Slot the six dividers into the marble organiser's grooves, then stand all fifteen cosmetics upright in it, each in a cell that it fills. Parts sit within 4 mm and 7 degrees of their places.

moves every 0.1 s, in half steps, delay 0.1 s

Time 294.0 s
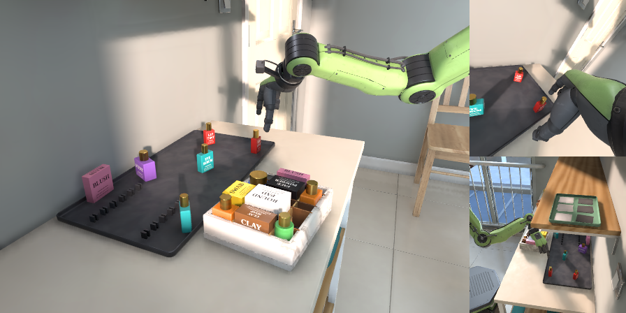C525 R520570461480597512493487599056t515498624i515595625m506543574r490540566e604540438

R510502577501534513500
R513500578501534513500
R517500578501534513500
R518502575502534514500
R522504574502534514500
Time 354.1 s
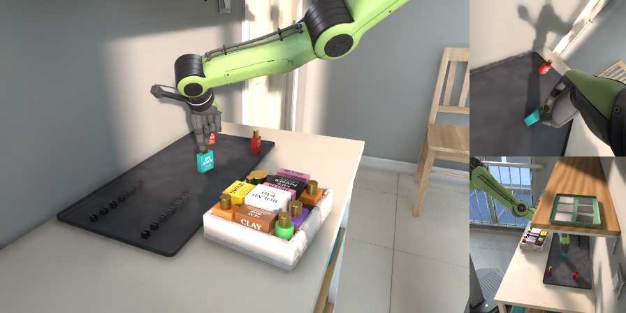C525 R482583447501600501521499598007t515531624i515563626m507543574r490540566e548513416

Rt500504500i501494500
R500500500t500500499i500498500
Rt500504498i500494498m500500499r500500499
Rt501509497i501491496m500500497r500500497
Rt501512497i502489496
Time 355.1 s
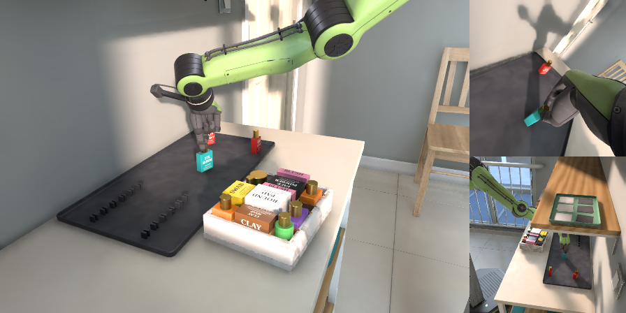C525 R482582447501600502521498598004t515533624i516559625m507544568r490540560e548513417

R499462498504500498500m500500497r500501497
R498448496505502496500
R498436495505502496500m500500497r500501498
R497430493505500496500
R496432495505498496500
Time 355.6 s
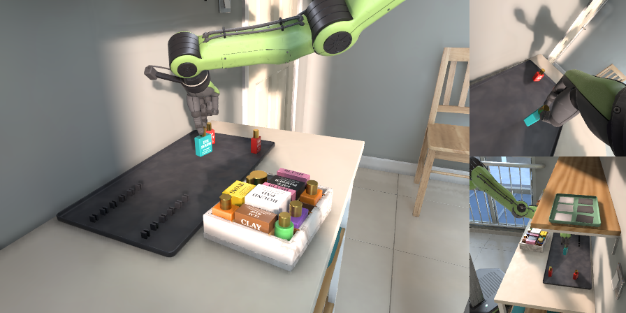C525 R481568447504600506521493597004t515533624i516559626m507544564r490542557e548511420

R490444491500492496500m500501498r500501499
R482456488497486497500
R470478483495476498500
R462496478490466498500
R457506473490462498500
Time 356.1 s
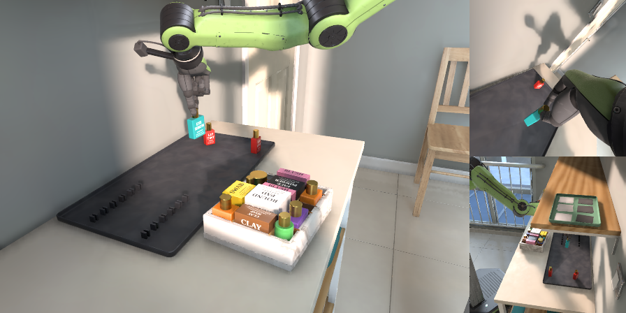C525 R475559443506600504504496600004t515533624i516559626m507545562r490543556e546509421

R456506474491462500500
R457504473494462501500
R457502471495462502500
R458502470496462502500
R458500470496462502500
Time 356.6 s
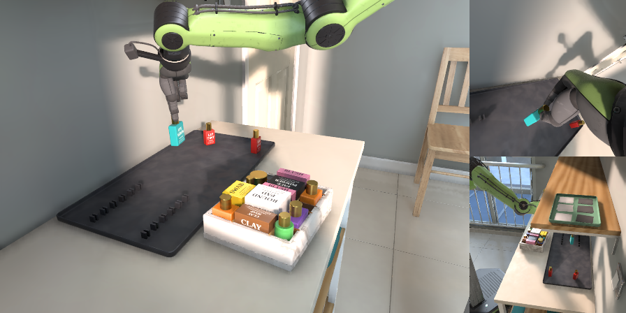C525 R464560436505600500470501595004t515533624i516559626m507545562r490543556e544508417

R460500470498462501500
R459500468499462503500
R461500467502462504500
R463498466503462503500
R463498466503462503500
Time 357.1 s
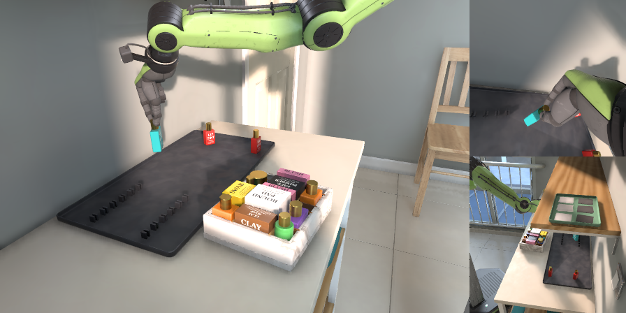C525 R454560428504600502439501579004t515533624i516559626m507545562r490543556e542508413

R464498468504462505500
R470498472504468505500
R477498477503476503500
R487498486503486501500
hold
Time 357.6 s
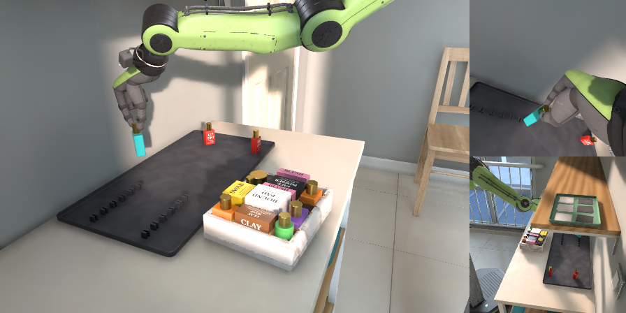C525 R447559421501600506421497562004t515533624i516559626m507545562r490543556e541508410

hold
Rt502510497r499501500
hold
B495500507
B486500518
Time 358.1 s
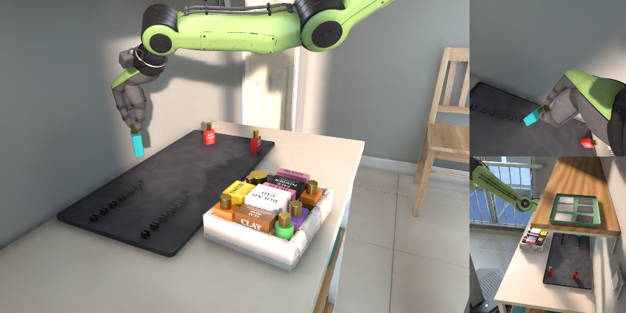C525 R447560421501600506421497561004t516533624i516559625m507545562r489543556e541508411

R502498499 B475499536
R504494500 B466498554
R505494496 B458497568
R503496497501500502500 B451496577
R501500497 B445494584
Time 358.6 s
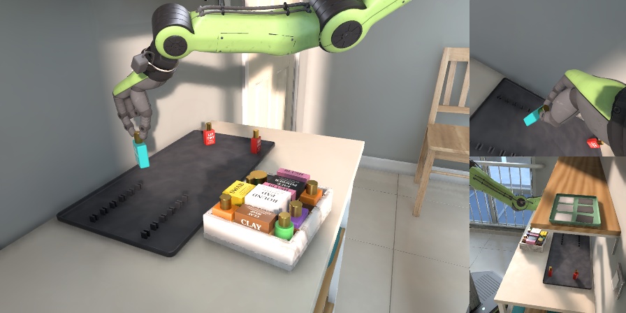C525 R455559399499600506412496548004t516533624i516559625m507545562r489543556e549508404

R503498501500500500500 B442494587
B440493586
B440493584
B442493580
B446494571
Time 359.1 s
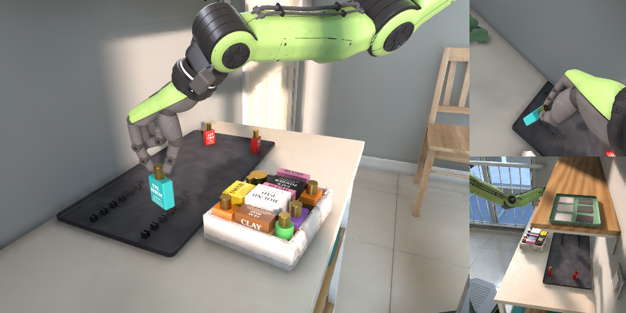C525 R476559360497600506402496520004t516533624i516559625m507545562r489543556e564508393

B453495561
R496502502 B460496550
B469496538
B478497524
R497502497 B489497510
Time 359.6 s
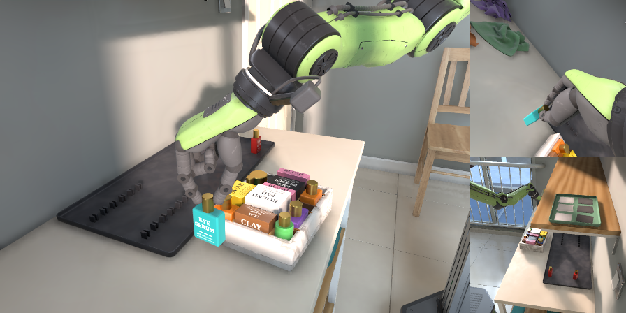C525 R494559342496600505400496502004t516533624i516559625m507545562r489543556e575508390

R496502502 B494497501
B488497499
B475497499
B462498494
B451499486
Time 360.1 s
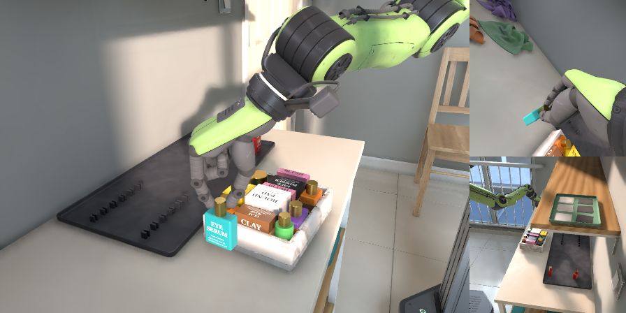C525 R498560347496600506400496500004t516533624i516559625m507545562r489543556e579508397

B442499484
B436500484
B434501483
B434501483
B437501487
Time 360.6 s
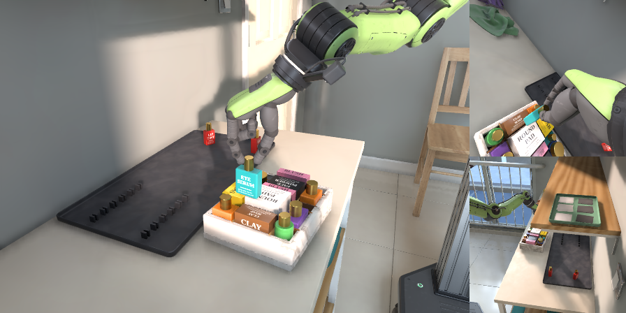C525 R510559383496600505400496502004t516533624i516559625m507545562r489543556e592508429

B441502488
B448502488
B458502491
B470502494
B484502496
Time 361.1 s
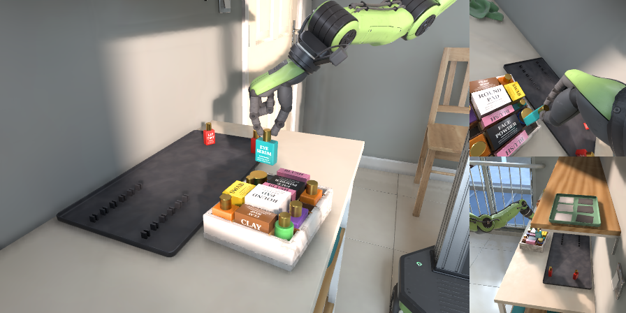C525 R519559410496600505400496505004t516533624i516559625m507545562r489543556e601508455

hold
hold
hold
hold
hold
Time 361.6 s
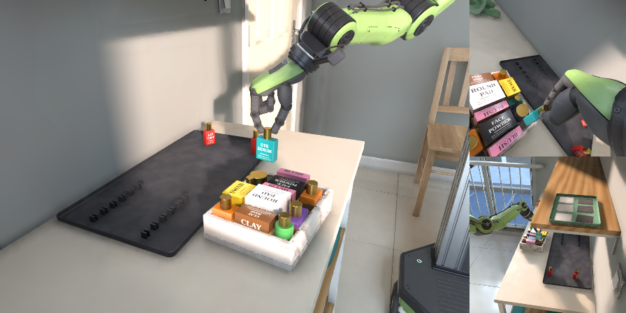C525 R518560411497600505400496505004t516533624i516559625m507545562r489543556e602508456

hold
hold
hold
hold
hold
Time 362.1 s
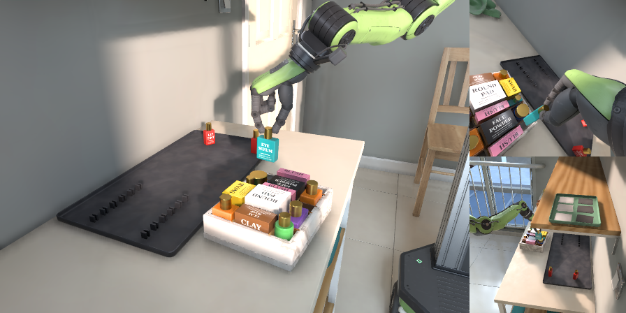C525 R519559411497600505400496505004t516533624i516559625m507545562r489543556e602508456

R503510507501500502500 B500500500
R504522514
R503522512
R502516504
R501522502498498501500
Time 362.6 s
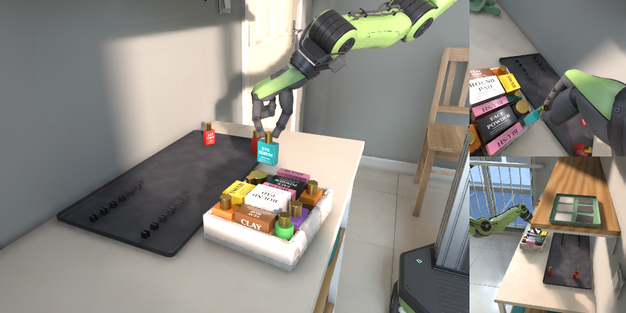C525 R519563413496600506400496505004t516533624i516559625m507545562r489543556e603510458

R500532500497498499500
R501532502
R500524500497500499500t500510497i501489496
R500518500
R500512500
